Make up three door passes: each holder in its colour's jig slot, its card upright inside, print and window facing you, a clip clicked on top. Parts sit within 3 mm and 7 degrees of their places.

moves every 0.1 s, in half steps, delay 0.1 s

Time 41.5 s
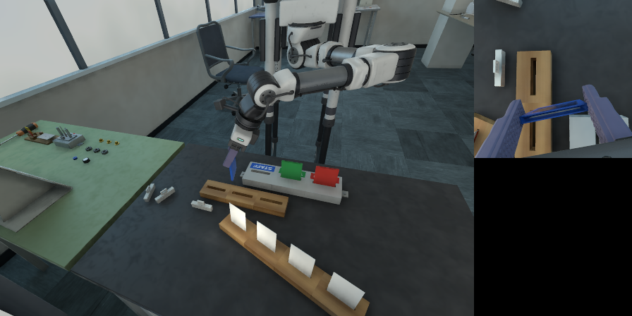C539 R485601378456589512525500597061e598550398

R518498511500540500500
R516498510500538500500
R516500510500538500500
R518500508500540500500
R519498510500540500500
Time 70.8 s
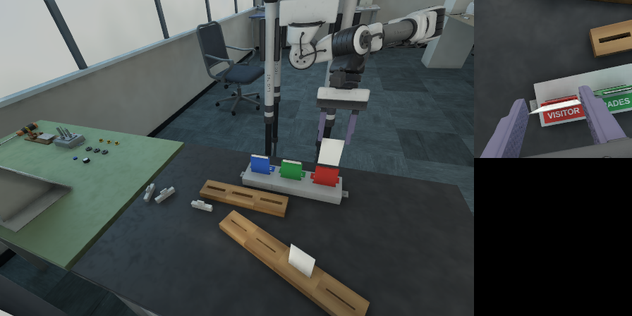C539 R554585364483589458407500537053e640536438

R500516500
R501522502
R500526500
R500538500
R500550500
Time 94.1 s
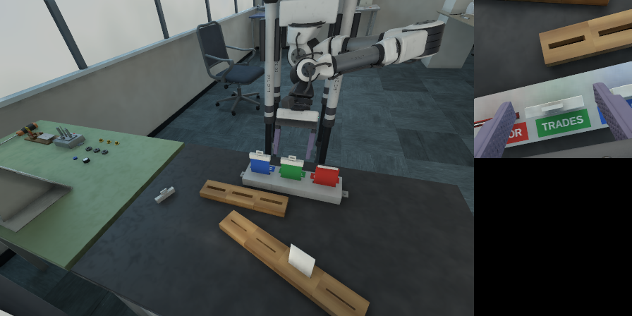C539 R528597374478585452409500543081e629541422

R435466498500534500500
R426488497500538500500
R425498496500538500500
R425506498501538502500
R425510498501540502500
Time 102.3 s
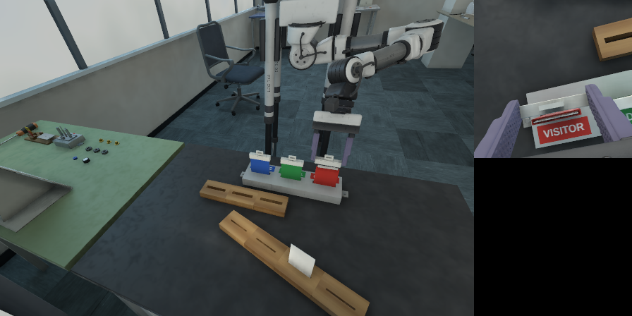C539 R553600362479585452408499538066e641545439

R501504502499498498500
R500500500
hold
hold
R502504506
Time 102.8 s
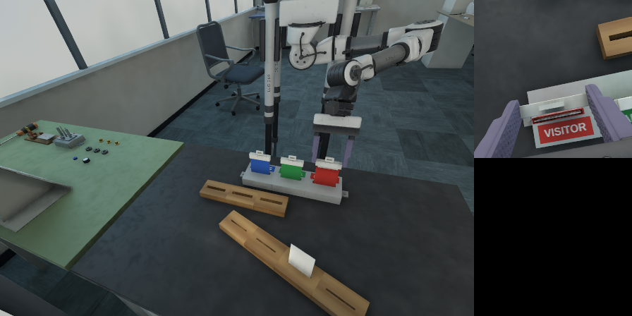C539 R553601362480585451407500537066e641545438

R505508512
R506510513500498500500
R506508513
R504512507500498500500
R501516502
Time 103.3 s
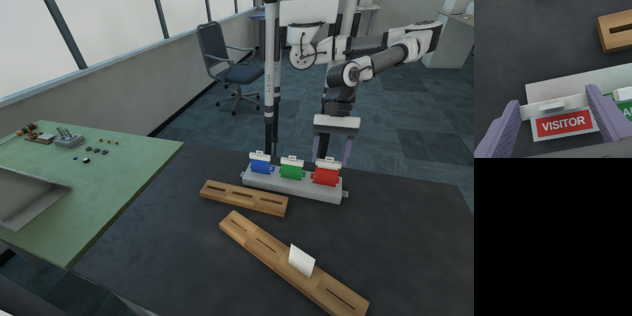C539 R554603364481585451407500536066e643546441

R500518500
R500516500
R500514500
R500514500
R500512500
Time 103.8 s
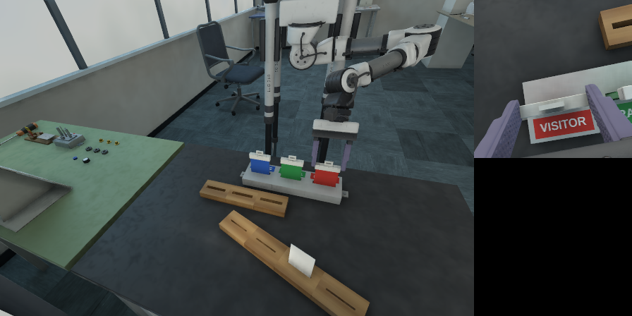C539 R554607364481585451407500536066e643548440

hold
R500502500
R501492502
R501486504498500501500
R502484506493500504500
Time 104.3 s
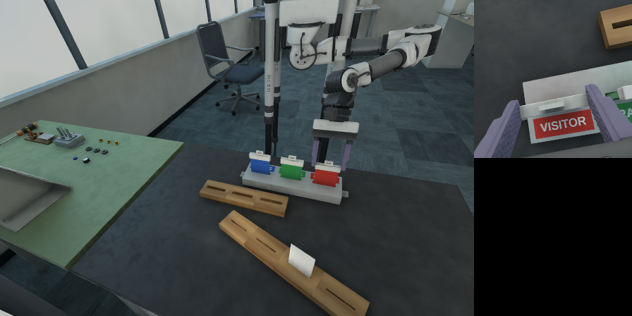C539 R554605365481585450407500536066e643548441

R501490504
R501496502497500500500
hold
hold
R499506498504500499500
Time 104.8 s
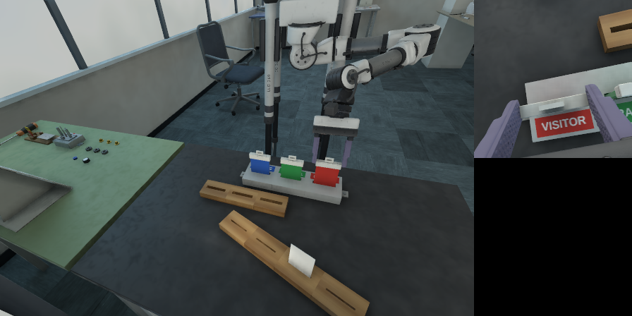C539 R554604365480583448407500536066e644548443

R498512494509500498500
R499514496
R499510498503500497500
R500506500
hold
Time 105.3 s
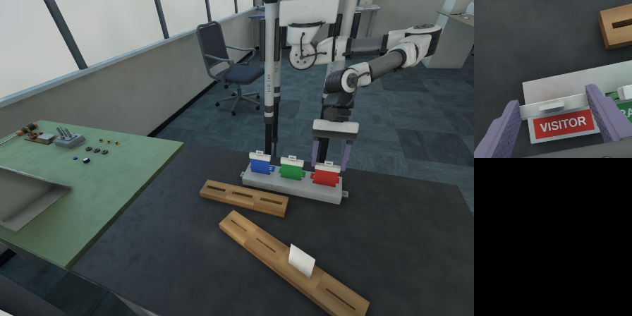C539 R554607364481585451407500536066e643548440

hold
R500502500500500500523
hold
hold
hold
R500500500
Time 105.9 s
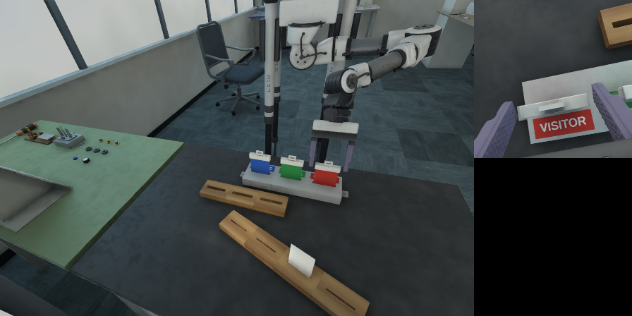C539 R554607364481585451407500536089e643548440

hold
R500486500
R500466500
R501442502
R501424504
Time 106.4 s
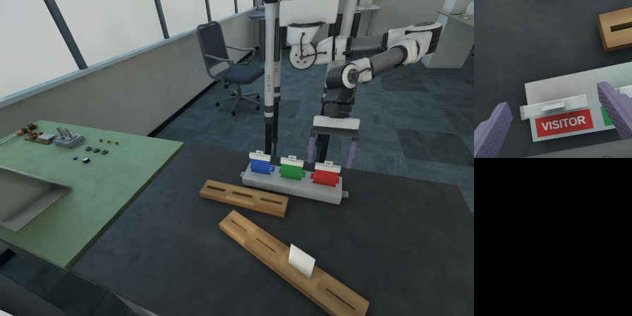C539 R554601365481585451407500536089e643545441

R499414508
R500414513
R500426513
R501448510
R500470506
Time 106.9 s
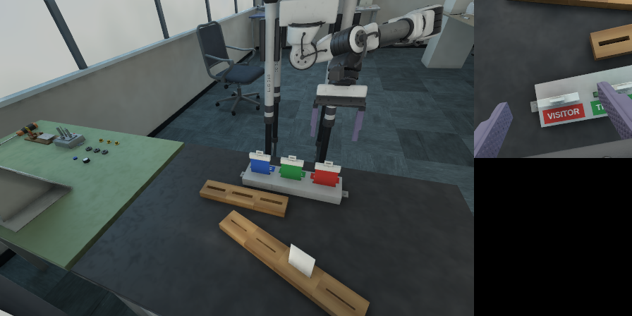C539 R554581367481585451407500536089e642535445

R500488503
hold
hold
hold
hold
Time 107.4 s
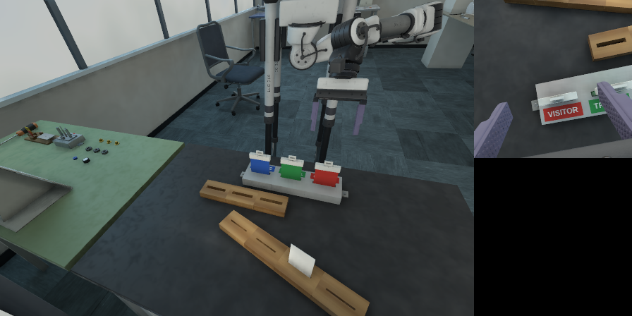C539 R554579368481585451407500536089e642534445

hold
hold
hold
hold
hold
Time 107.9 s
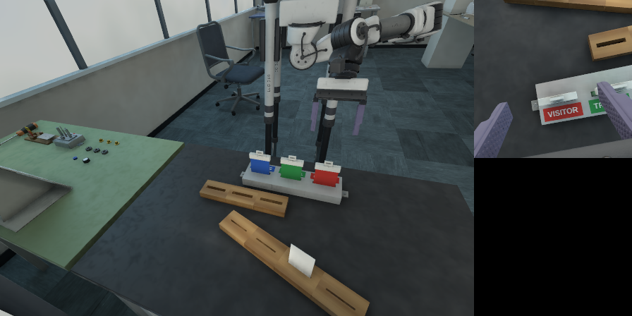C539 R554579368481585451407500536089e642534445

done
